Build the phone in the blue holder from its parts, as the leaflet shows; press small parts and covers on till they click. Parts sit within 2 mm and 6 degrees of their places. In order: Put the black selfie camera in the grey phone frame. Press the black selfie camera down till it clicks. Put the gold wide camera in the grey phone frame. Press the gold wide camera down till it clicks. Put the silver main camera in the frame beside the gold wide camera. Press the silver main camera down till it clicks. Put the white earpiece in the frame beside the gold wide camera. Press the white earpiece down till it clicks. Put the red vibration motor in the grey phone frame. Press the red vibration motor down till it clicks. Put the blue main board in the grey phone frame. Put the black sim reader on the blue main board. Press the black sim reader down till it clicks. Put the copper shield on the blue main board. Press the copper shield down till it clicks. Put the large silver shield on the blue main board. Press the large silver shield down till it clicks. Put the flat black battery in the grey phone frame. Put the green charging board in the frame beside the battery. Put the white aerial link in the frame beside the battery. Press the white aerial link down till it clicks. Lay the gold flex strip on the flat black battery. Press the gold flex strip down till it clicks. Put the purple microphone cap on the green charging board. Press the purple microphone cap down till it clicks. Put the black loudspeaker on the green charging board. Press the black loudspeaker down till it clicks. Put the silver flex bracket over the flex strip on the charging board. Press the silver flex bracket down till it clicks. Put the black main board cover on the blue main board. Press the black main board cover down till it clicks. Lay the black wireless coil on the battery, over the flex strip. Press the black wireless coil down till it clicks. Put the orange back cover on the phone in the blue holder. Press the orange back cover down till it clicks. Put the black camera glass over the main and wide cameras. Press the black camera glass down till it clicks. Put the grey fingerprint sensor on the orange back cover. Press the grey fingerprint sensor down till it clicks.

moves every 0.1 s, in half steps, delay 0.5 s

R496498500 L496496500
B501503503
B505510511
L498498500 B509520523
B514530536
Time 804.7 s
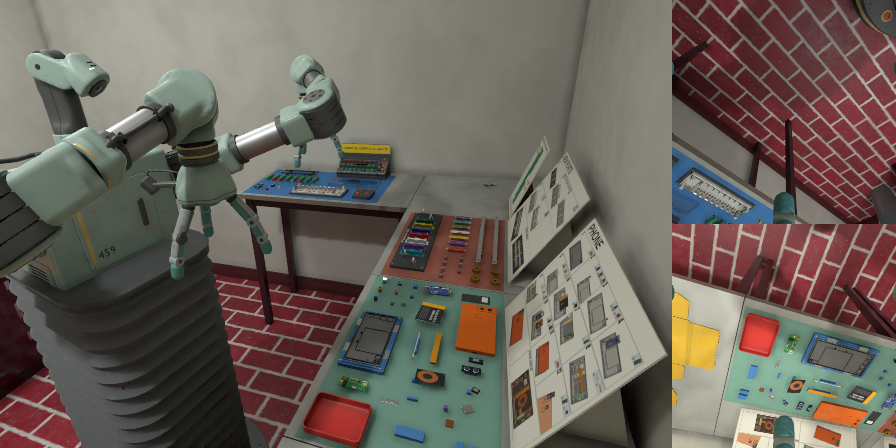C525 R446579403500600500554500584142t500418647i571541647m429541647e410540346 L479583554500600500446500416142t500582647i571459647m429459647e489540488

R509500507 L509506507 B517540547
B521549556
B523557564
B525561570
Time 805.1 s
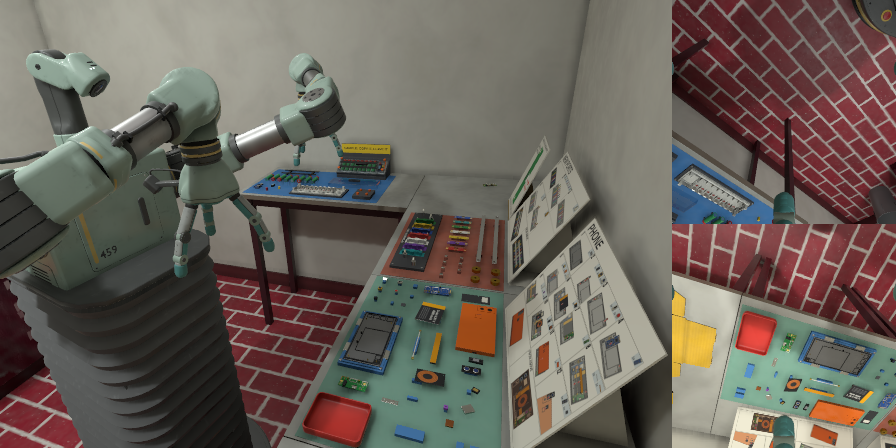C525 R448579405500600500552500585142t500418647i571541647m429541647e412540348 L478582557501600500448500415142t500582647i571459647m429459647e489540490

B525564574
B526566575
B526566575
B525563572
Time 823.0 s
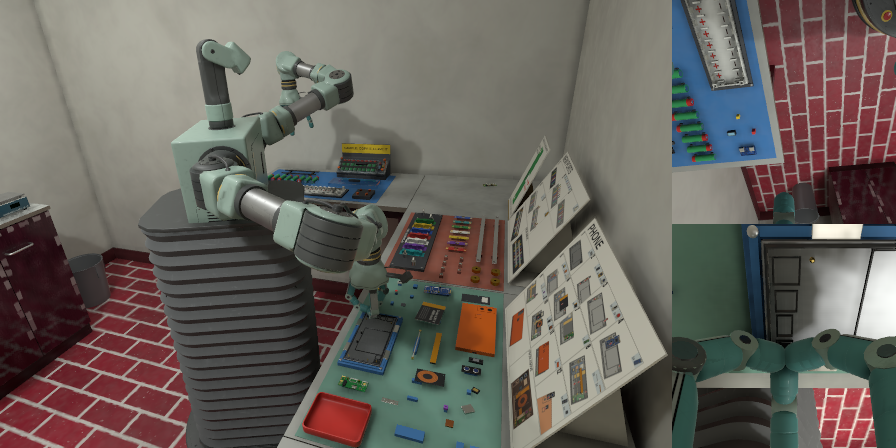C525 R512656457500600501423501436000t500493633i507504633m493504633e492573394 L452583664500600500505500400142t500582647i571459647m429459647e499541616

R498520498t500507496i491494494m509494494
R498518498
R498518498
hold
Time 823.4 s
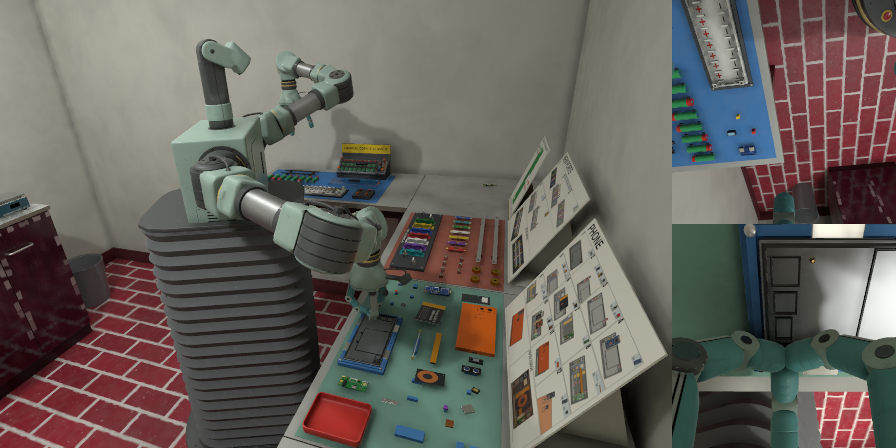C525 R511658457500600501423501436000t500493633i507505633m493505633e493574394 L452583664500600500505500400142t500582647i571459647m429459647e499541616

R498510498
R498502498e504492502
R498492498e504488504
R496484498
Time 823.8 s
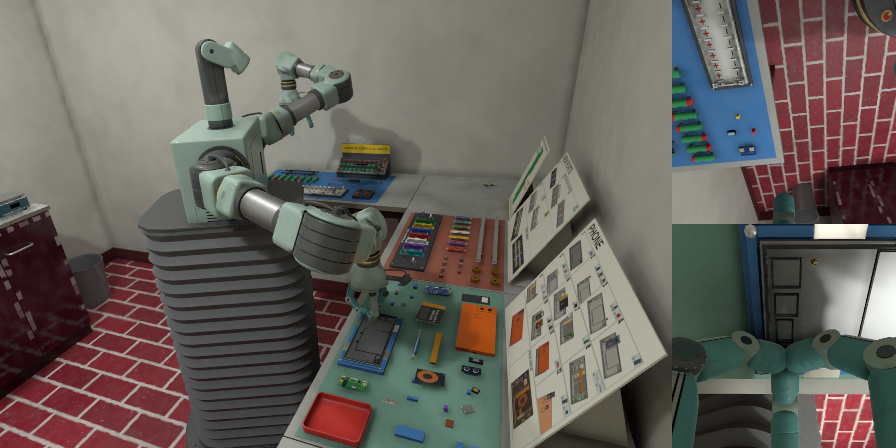C525 R511658457501600501423501436000t500493632i507505632m493505632e493574394 L452583664500600500505500400142t500582647i571459647m429459647e499541616

R496476498
R496468498t500507495m509494493
R498466500
R498470500
R498478500
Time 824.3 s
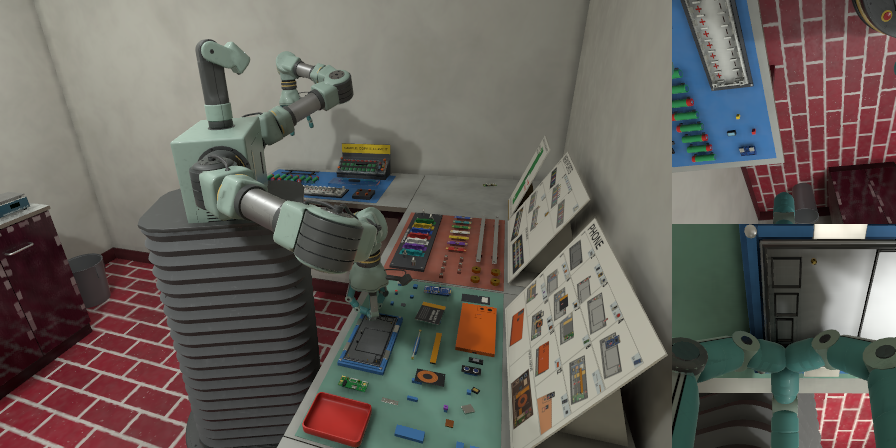C525 R511658457500600501423501436000t500493633i507505633m493505633e493573394 L452583664500600500505500400142t500582647i571459647m429459647e499541616

hold
hold
R498498498t500504498i496497497m504497497
hold
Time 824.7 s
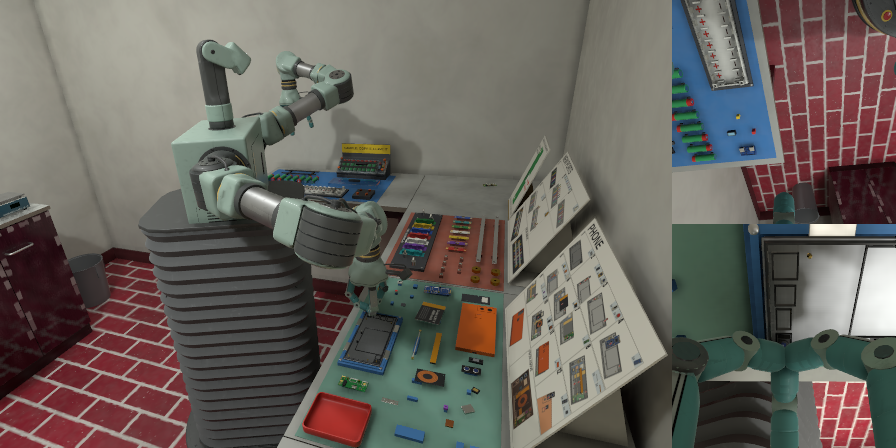C525 R511654457500600501423501436000t500493634i507504634m493504634e492571394 L452583664500600500505500400142t500582647i571459647m429459647e498541616

R500498500
R503498514t500500498i499499498m501499498
R508500532t500494498i504502498m496502498
R514500557t500490499i507504499m492504499
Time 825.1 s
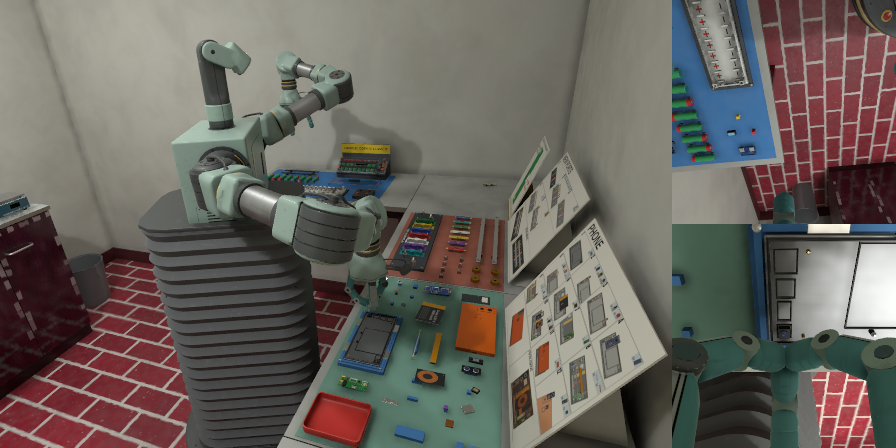C525 R511651457500600501423501436000t500493634i507504634m493504634e492569393 L452583664500600500505500400142t500582647i571459647m429459647e498541616

R520500579t500491500i507504500
R525500600
R530500612
R530504612500498500500
R527506600
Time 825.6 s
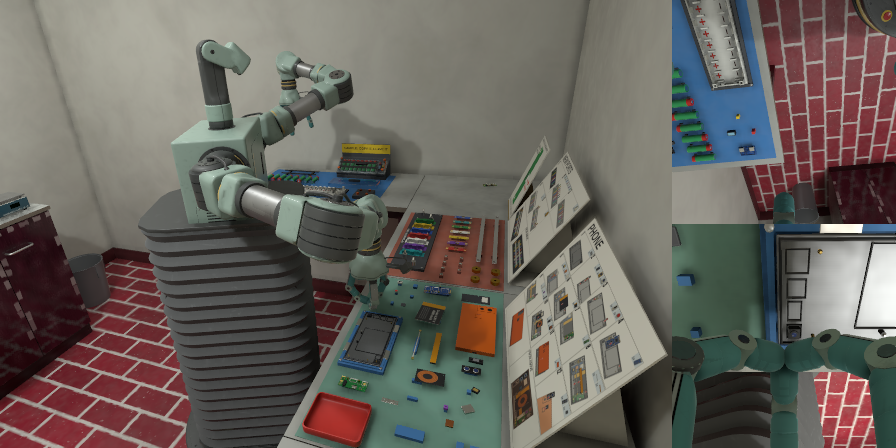C525 R512651460500600501423501436004t500490632i508505632m492505632e494570395 L452583664500600500505500400142t500582647i571459647m429459647e498541616

R517514569
R507520540
R501518514
hold
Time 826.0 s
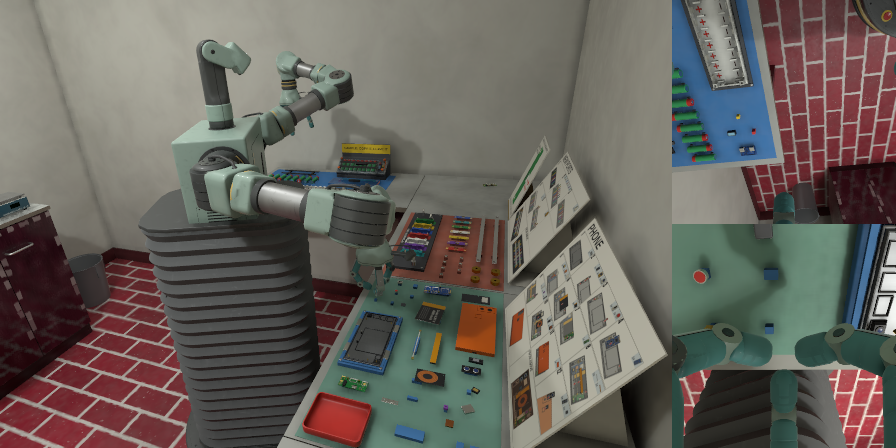C525 R517652477500600500423500436018t500483633i514508633m485508633e505571408 L452583664500600500505500400142t500582647i571459647m429459647e499541616

hold
hold
hold
R500504494
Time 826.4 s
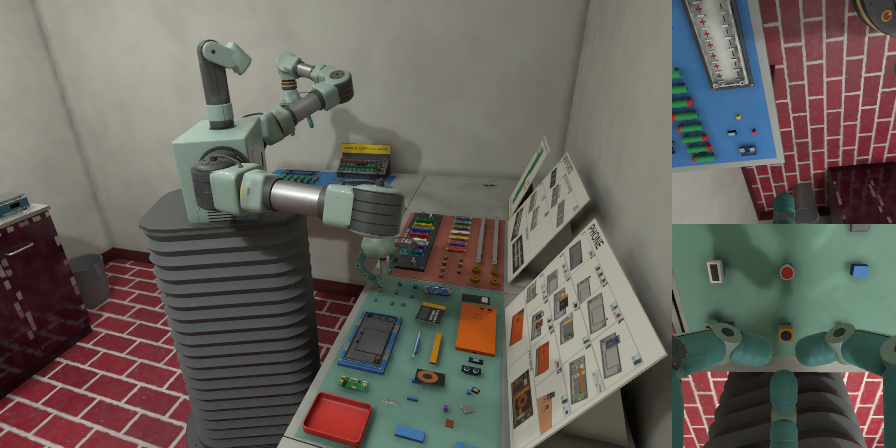C525 R520655489500600500423500436018t500483633i514508633m485508633e513574422 L452583664500600500505500400142t500582647i571459647m429459647e498541616

R501512490
R501518488
R501520492
R500516496
R500512498
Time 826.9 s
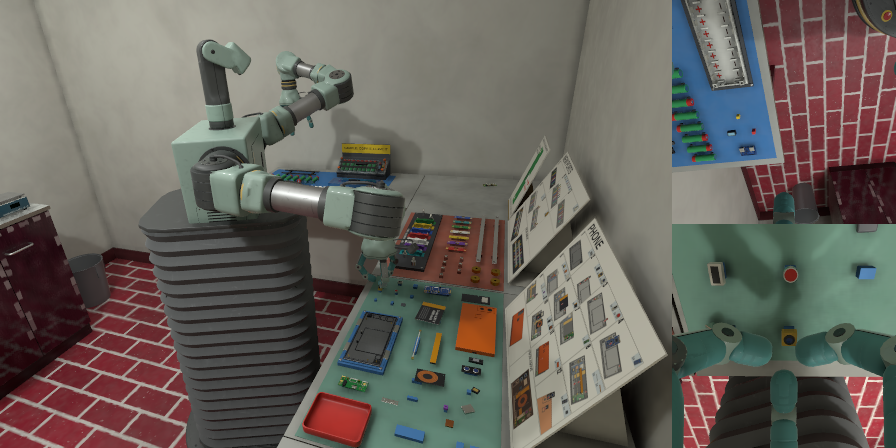C525 R521656489500600500423500436018t500483633i514508633m485508633e513575422 L452583664500600500505500400142t500582647i571459647m429459647e498541616

R498506500
hold
hold
hold
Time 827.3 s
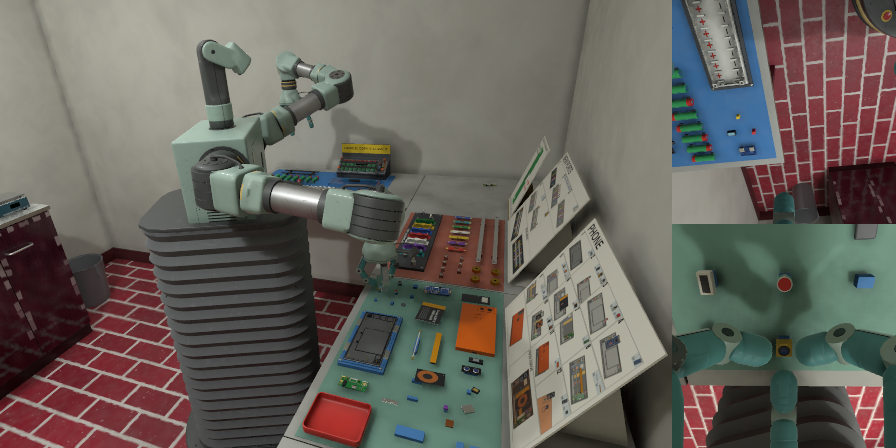C525 R521658488500600500424500435018t500483633i514508633m485508633e513577421 L452583664500600500505500400142t500582647i571459647m429459647e498541616

Rt500505500i496498500m504498500
Rt500506500i495497500m505497500
hold
Rt500505500i495497500m505497500
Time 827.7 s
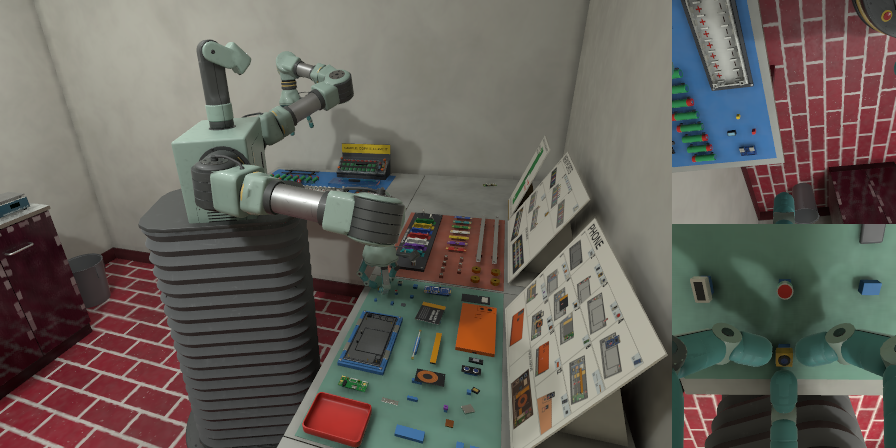C525 R521660488500600500423500436018t500483633i514508633m485508633e513578422 L452583664500600500505500400142t500582647i571459647m429459647e498541616

Rt500500499i499499499m501499499
Rt500501499i498498498m502499498
hold
Rt500501499i498499498
R498496498
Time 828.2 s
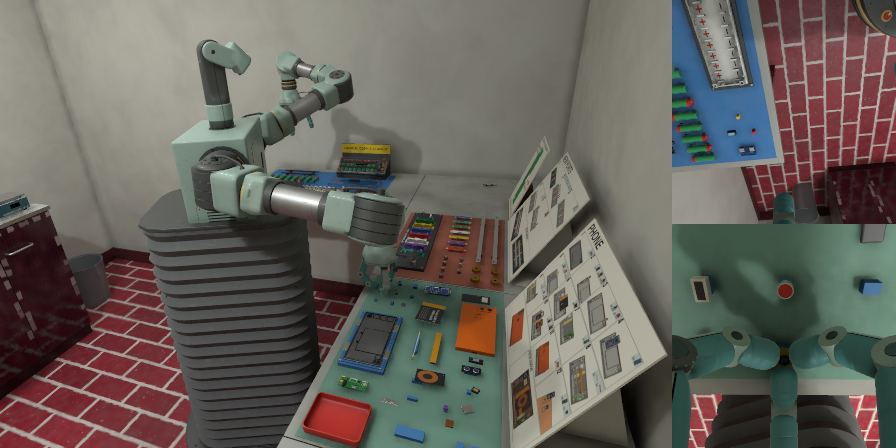C525 R521660488500600500424500436009t500488633i511506633m489506633e513578422 L452583664500600500505500400142t500582647i571459647m429459647e498541616

R498494498
R498490498
R498490498
R498490498
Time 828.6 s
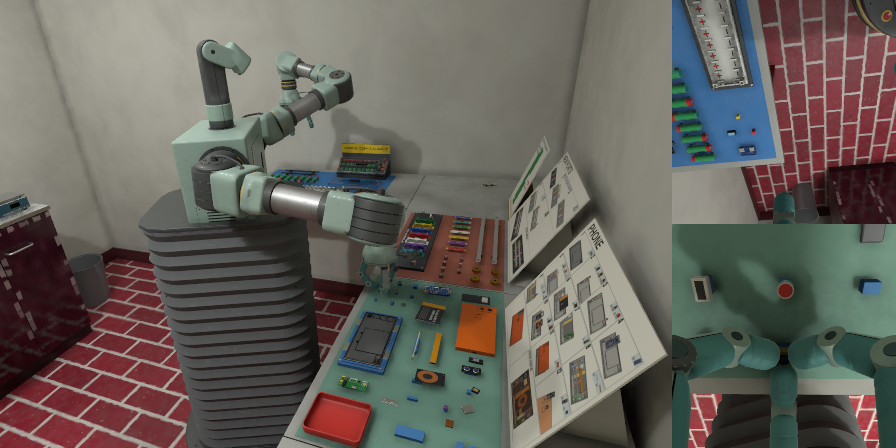C525 R521660488500600500424500436008t500488633i510506633m489506633e513578422 L452583664500600500505500400142t500582647i571459647m429459647e498541616

R498492498
hold
hold
hold
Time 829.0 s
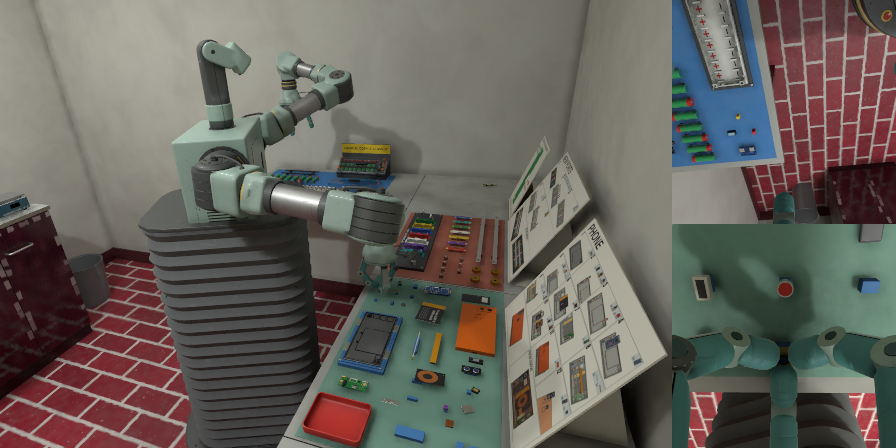C525 R521659488500600500424500436008t500488633i510506633m489506633e513578422 L452583664500600500505500400142t500582647i571459647m429459647e498541616

R498486496
R497474492
R498464472
R496464448e477468452
R496474416e461470429
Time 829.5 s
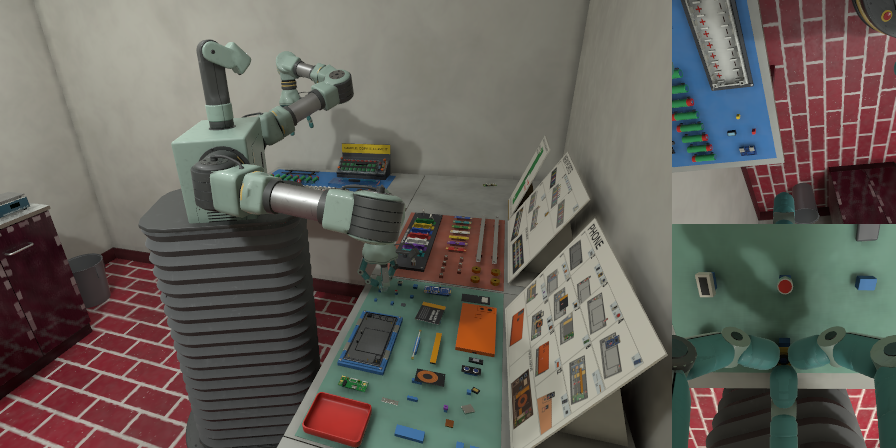C525 R521658488500600500424500436008t500488633i510506633m489506633e513577422 L452583664500600500505500400142t500582647i571459647m429459647e498541616

R495484396
R494496384
R494498382
R494502392500498500500
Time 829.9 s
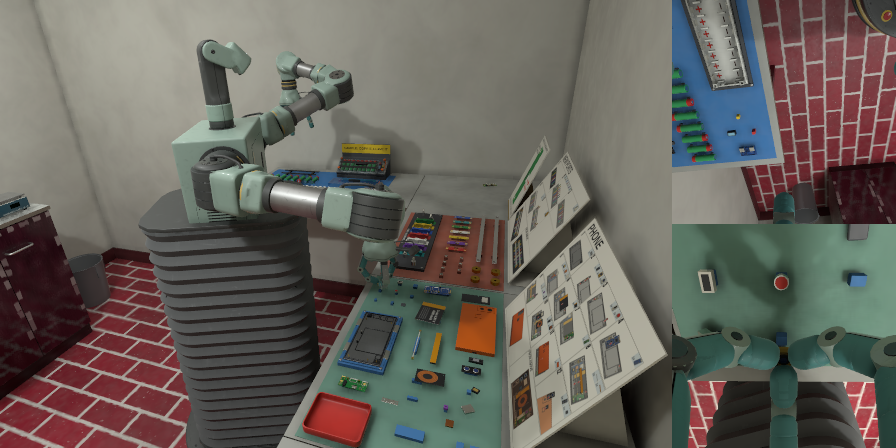C525 R521655487500600500424500436008t500488633i510506633m489506633e512575420 L452583664500600500505500400142t500582647i571459647m429459647e498541616

R496504408
R496514440
R496520468
R497518490
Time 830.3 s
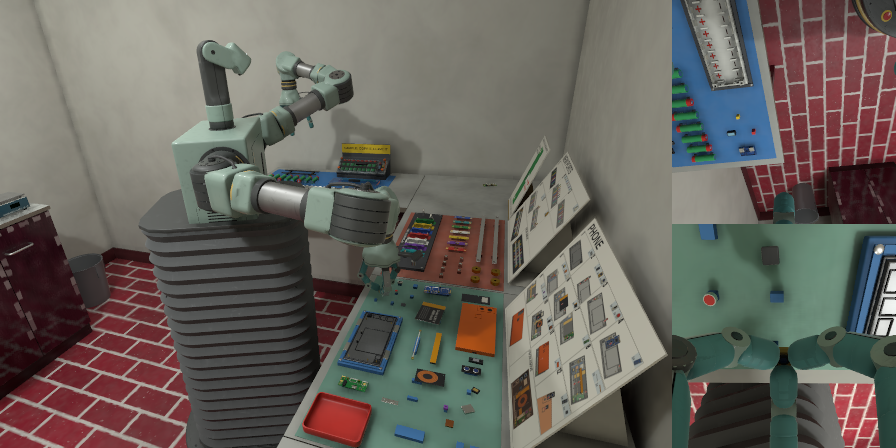C525 R520652471500600500423501436008t500488633i510506633m489506633e504571406 L452583664500600500505500400142t500582647i571459647m429459647e498541616

hold
hold
hold
hold
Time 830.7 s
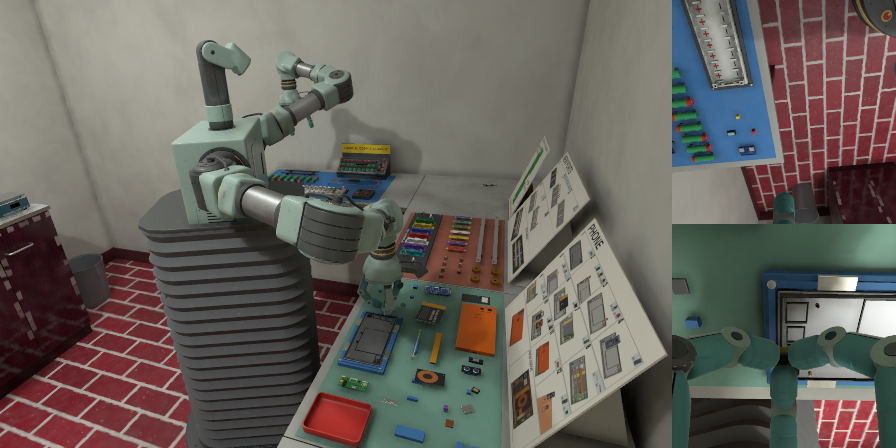C525 R520653455500600501424501435008t500488633i510506633m489506633e493570394 L452583664500600500505500400142t500582647i571459647m429459647e498541616

hold
R498502500502500500500
R498506500
R498508500
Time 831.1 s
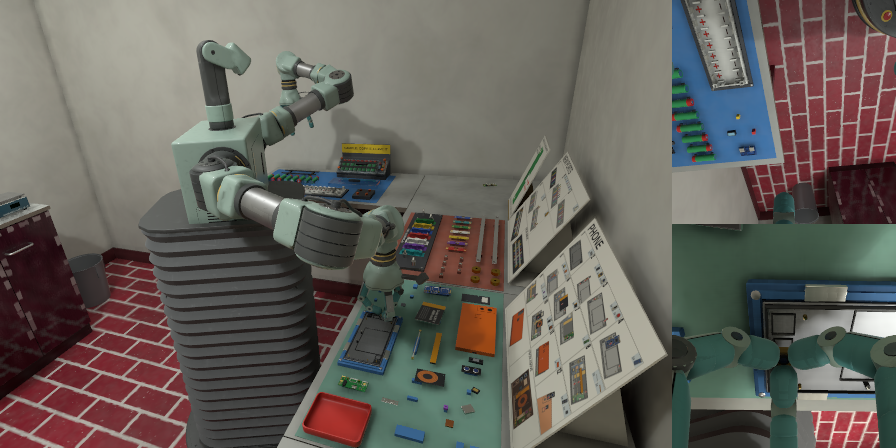C525 R520656454500600501424500435008t500488633i510506633m489506633e492571394 L452583664500600500505500400142t500582647i571459647m429459647e498541616

R498506498
hold
hold
R498498500
hold
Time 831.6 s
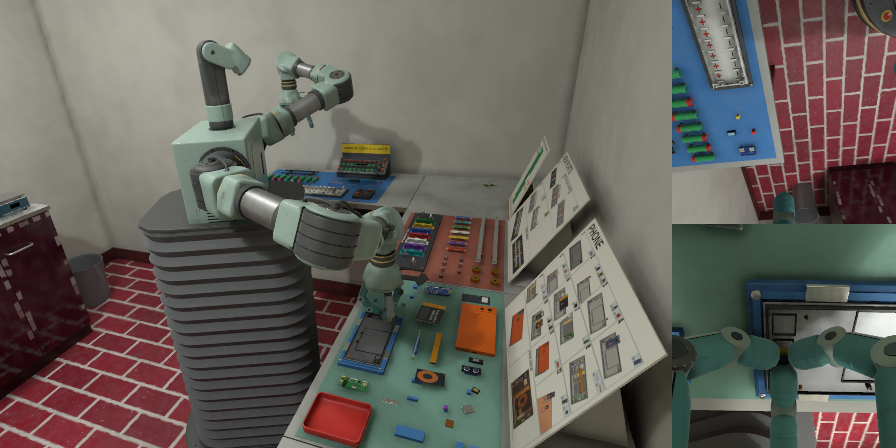C525 R520657454500600501424501435008t500488633i510506633m489506633e492572393 L452583664500600500505500400142t500582647i571459647m429459647e498541616

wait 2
R500500500502498500500
hold
R500502500
hold
Ri499499499m501499499
hold
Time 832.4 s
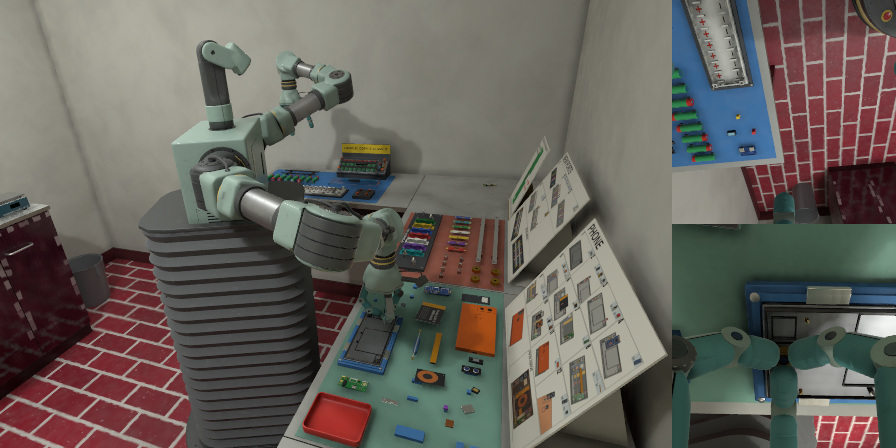C525 R520657454500600501424501435008t500488633i510506633m489506633e492573394 L452583664500600500505500400142t500582647i571459647m429459647e498541616

Ri500499500m501500500
R498498498t500499500i501500500m499500500
Rt500497500i502501500m498501500
hold
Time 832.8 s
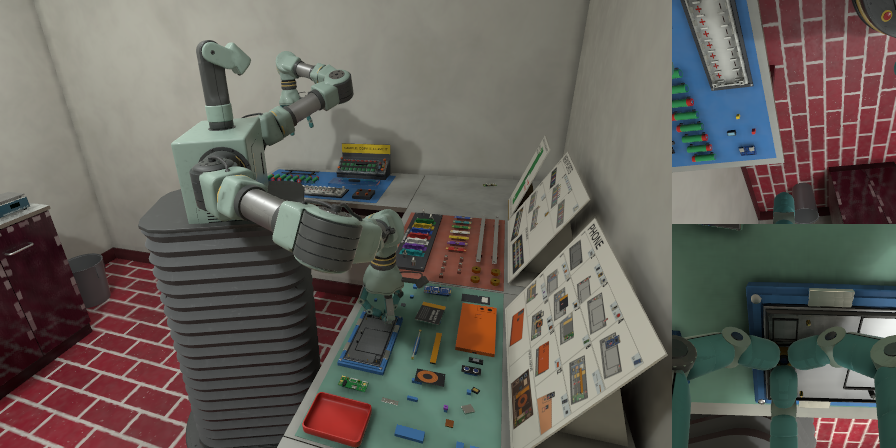C525 R520658454500600502425501434008t500488632i510506633m489506633e492573393 L452583664500600500505500400142t500582647i571459647m429459647e498541616

hold
Ri501501500
R498498500
hold
hold
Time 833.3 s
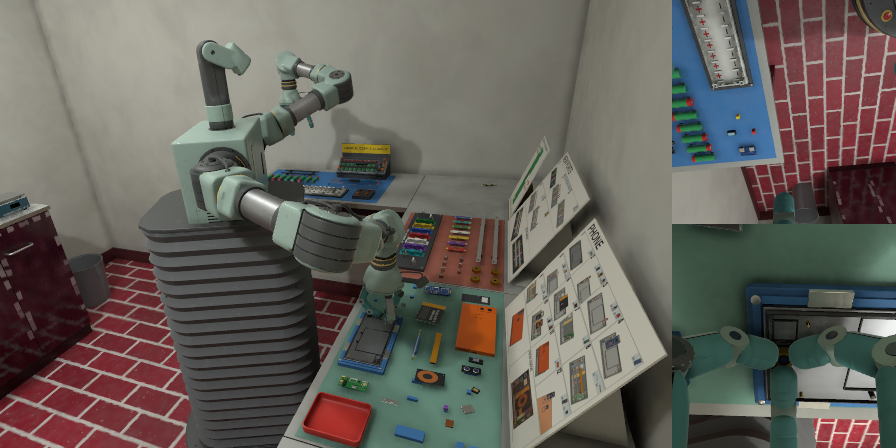C525 R520658454500600502425502434011t500486632i511506633m488506633e492573393 L452583664500600500505500400142t500582647i571459647m429459647e498541616

R498492500
R498486498t500504500i496498500m504498500
R498484498t500505500m505498500
Rt500505500i496497500m505498500
R496494500498498500500t500504500i496497500m505497500
R496498500t500504500i496497500m505497500
R496498500496500500500t500505500i495498500
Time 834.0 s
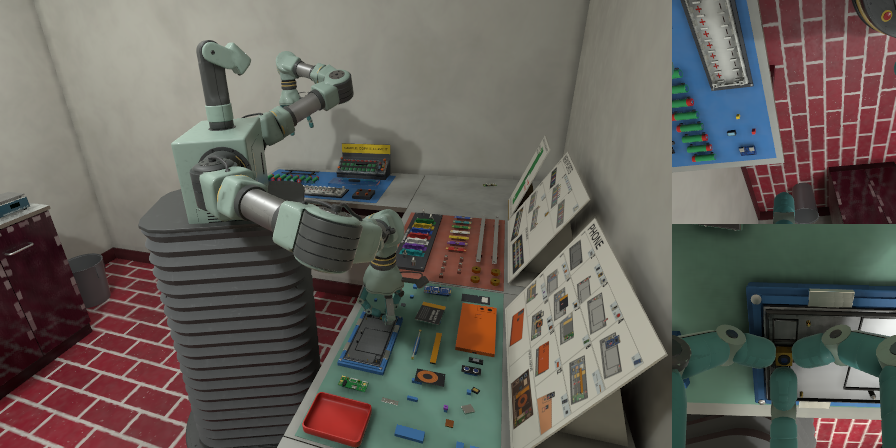C525 R520658454500600502425501434013t500485632i513507633m487507633e492573393 L452583664500600500505500400142t500582647i571459647m429459647e498541616

R496500500t500501499i498499498m502499498
R496502500t500503498i495498497m505497496
R496508500i495497496
R498512500
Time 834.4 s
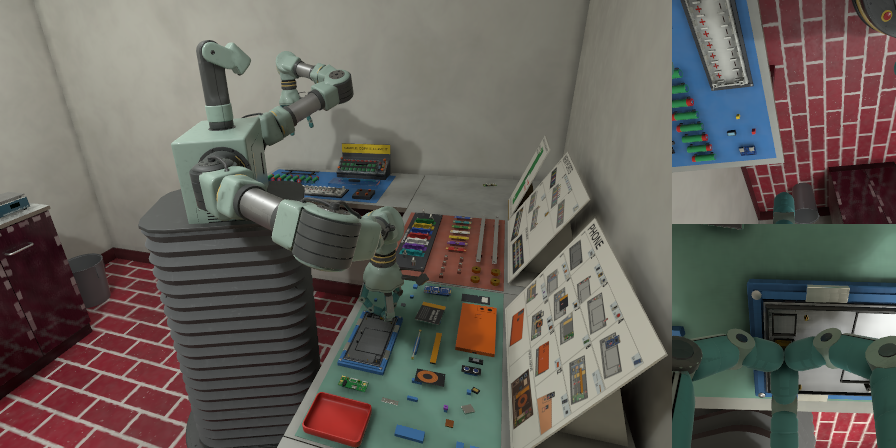C525 R520656454500600502425501434001t500491633i508504633m493504633e492572393 L452583664500600500505500400142t500582647i571459647m429459647e498541616

R498514498
R500514498i495498497
R500518498
R500518498t500504498i494497497m506496497
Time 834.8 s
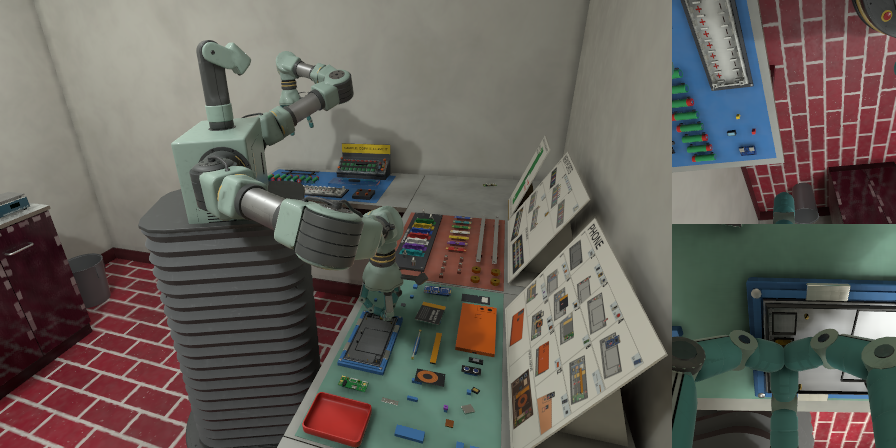C525 R519656454500600500425500434000t500492633i507504633m494504634e493572394 L452583664500600500505500400142t500582647i571459647m429459647e498541616

R500518498t500505497i491496495m509495495
Rt500506497i490495494m510494494
R500516498
R500508498
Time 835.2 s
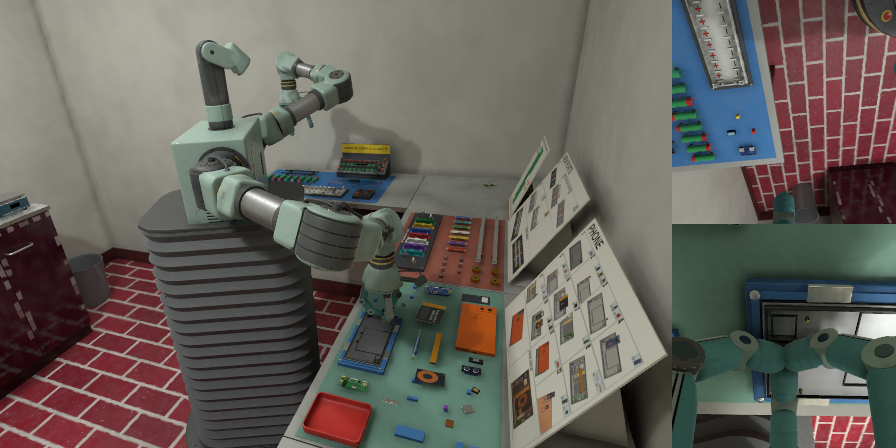C525 R519658454500600500425500434000t500493632i507503633m494504633e493573394 L452583664500600500505500400142t500582647i571459647m429459647e498541616

R500500498
R500492498
R500484498
R500474500
R496468500
R496466500e500478502
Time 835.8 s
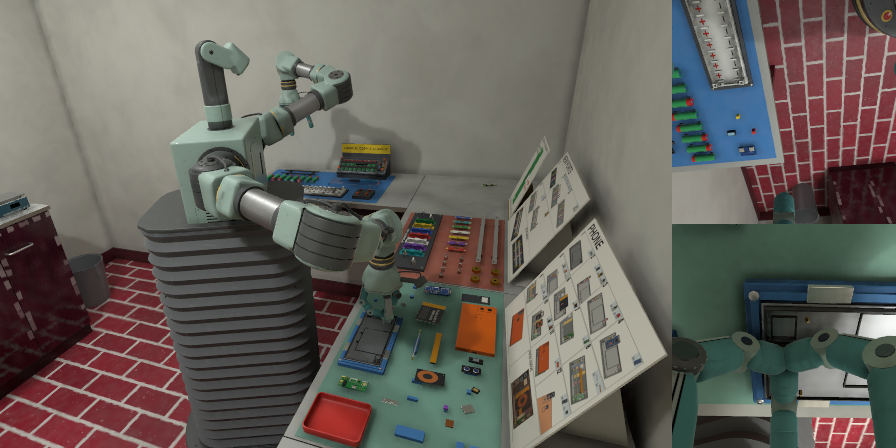C525 R519658454500600500425500434000t500494631i507503632m494504632e493573394 L452583664500600500505500400142t500582647i571459647m429459647e499541616

R496470498
R500478498
Rt500504497i493497495m507496495
Rt500502499i495498497m505497497
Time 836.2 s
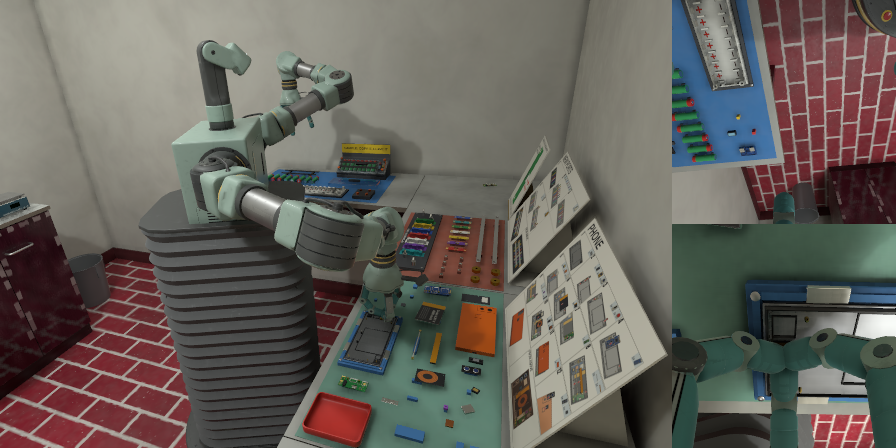C525 R520656454500600500425500434000t500493633i507503633m494504633e493572394 L452583664500600500505500400142t500582647i571459647m429459647e498541616

Ri495499497m504498497
hold
R498498502t500502498i496499497
R499498514494506502500t500498499i499501498m501500498
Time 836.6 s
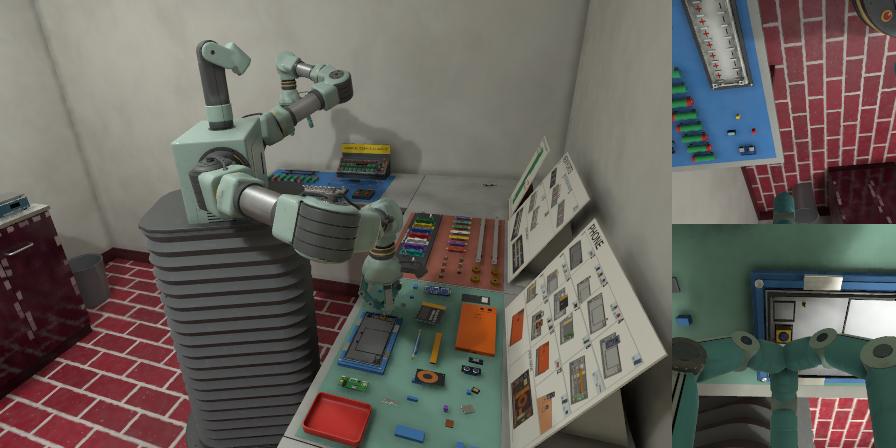C525 R519652454500600500425500434000t500493633i507503633m494504633e492569393 L452583664500600500505500400142t500582647i571459647m429459647e498541616

R502498530486516505500t500492500i505504499m494503499
R506498556478524508500t500489500i509506499m490506499
R509498578472530508500
R513500599468534508500
R514500613466536506500
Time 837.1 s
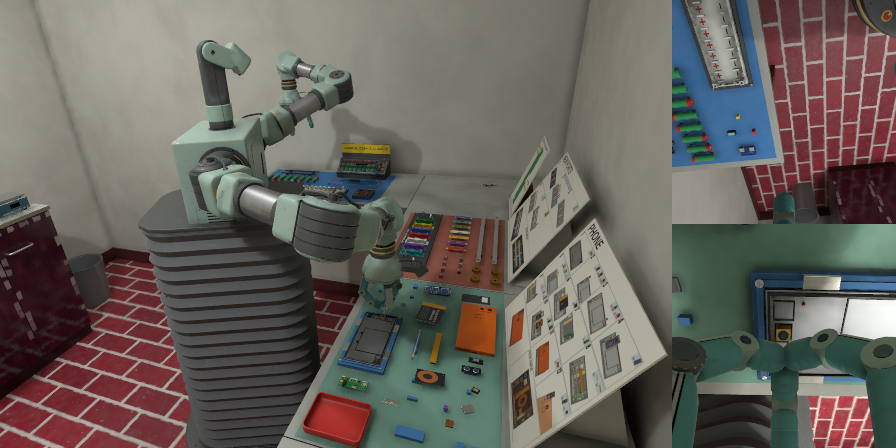C525 R519651454500600500425500434000t500493633i507503633m494504634e492568393 L452583664500600500505500400142t500582647i571459647m429459647e498541616

R515502621464538505500m499500500
R515502625462536503500
R515502625464536501500
R515502621466532498500
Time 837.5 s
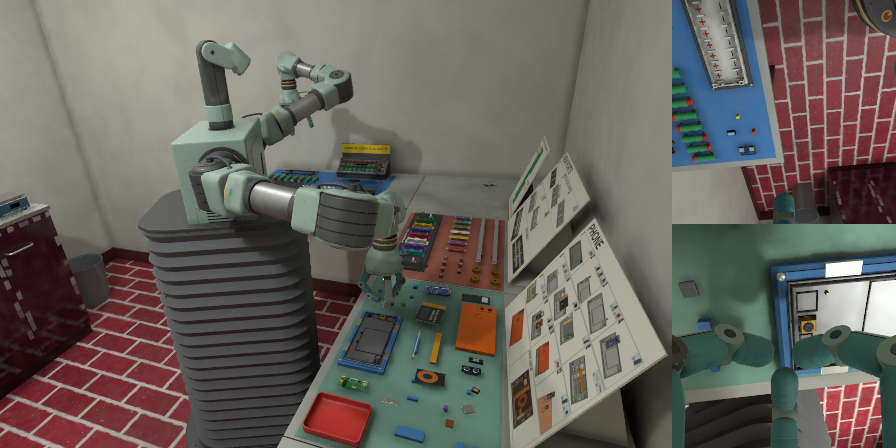C525 R520651461496599490418491444017t500483633i514508632m486508632e502568404 L452583664500600500505500400142t500582647i571459647m429459647e498541616

R512506609470528498500
R508512592474522498500
R506520560484514497500
R502524532
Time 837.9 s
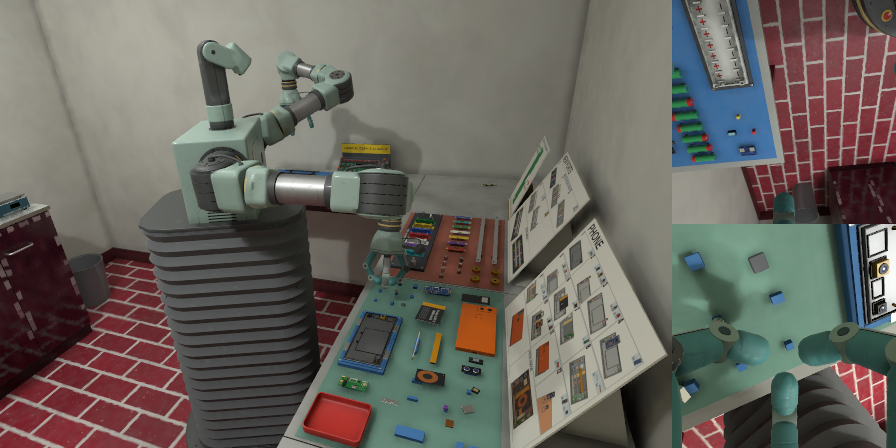C525 R523652478489596474409479463022t500481633i516510632m484510632e518569433 L452583664500600500505500400142t500582647i571459647m429459647e498541616

R501518508
hold
hold
hold
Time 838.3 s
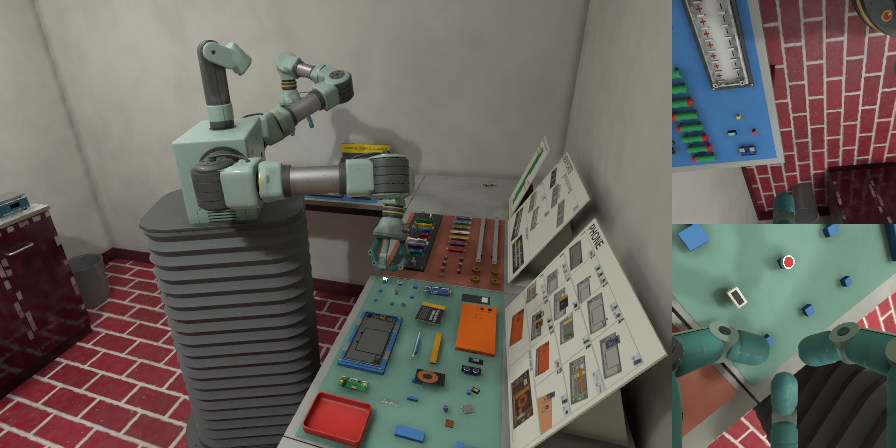C525 R526653500482588456404474488022t500481633i516510632m484510632e522572463 L452583664500600500505500400142t500582647i571459647m429459647e498541616

hold
R498508494
R495518486500502500500
R495524482
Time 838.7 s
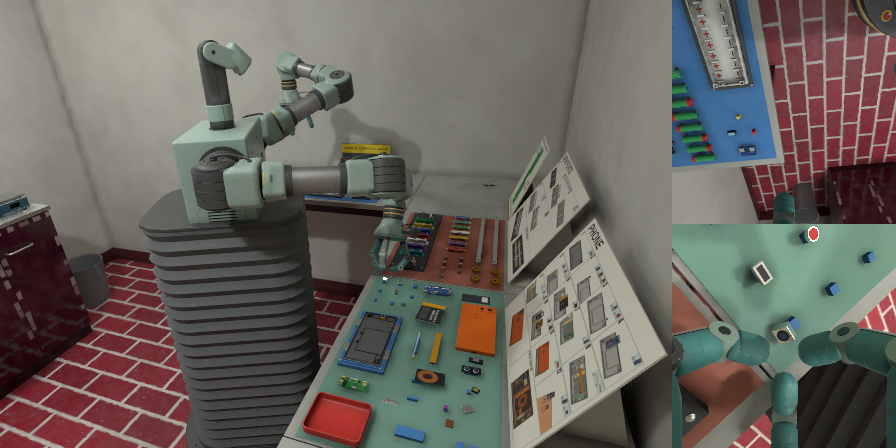C525 R527656504481587454404474492022t500481633i516510632m484510632e522575469 L452583664500600500505500400142t500582647i571459647m429459647e498540616

R495522482500504498500
R495516486
R495510490
R498504494
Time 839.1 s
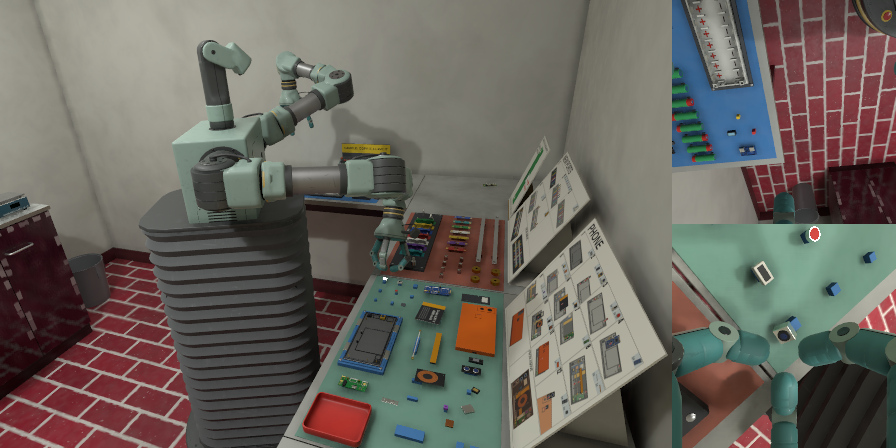C525 R527656504481587454404475491022t500481633i516510632m484510632e522575469 L452583664500600500505500400142t500582647i571459647m429459647e498540616

hold
hold
hold
Rt500504500i497498500m503498500
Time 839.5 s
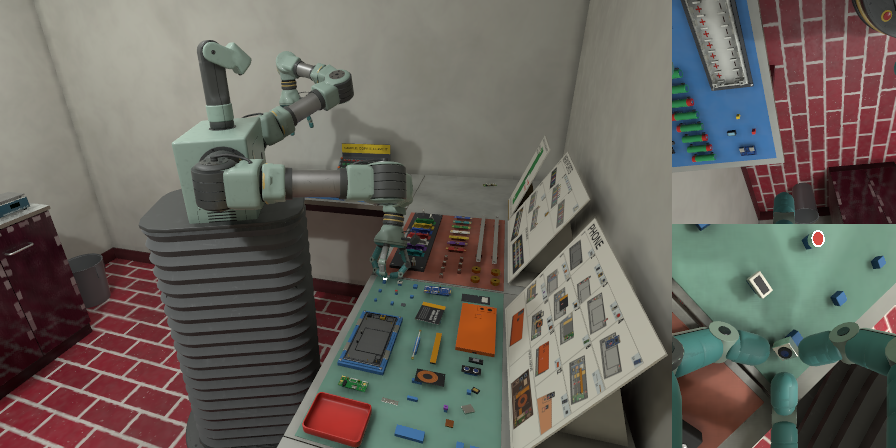C525 R526661501481587454403475493022t500481633i516510632m484510632e522578467 L452583664500600500505500400142t500582647i571459647m429459647e498540616

Rt500505500i496498500m504497500
Ri496498500
Rt500504500i496497500m504498500
Rt500504500i496497500m504498500
Rt500504500i496497500m504498500
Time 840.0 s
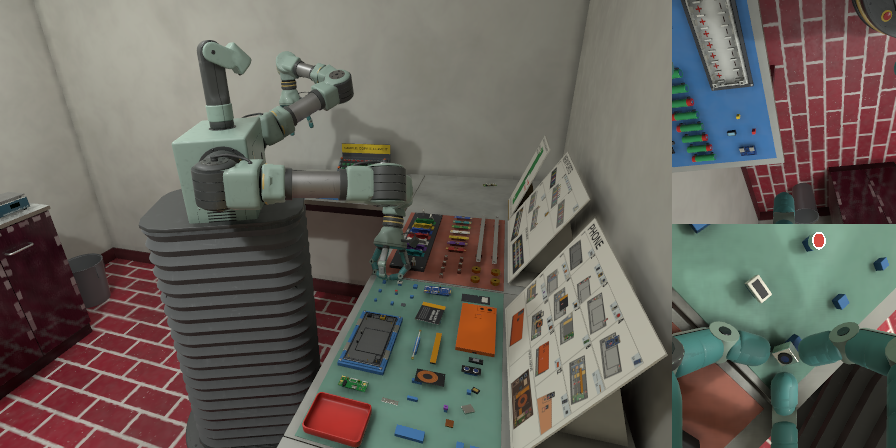C525 R526661501481587454403475493021t500482632i516510632m484510632e522578467 L452583664500600500505500400142t500582647i571459647m429459647e498540616

Rt500500499i498499498m502499498
Rt500501498i497498497m503498497
hold
hold
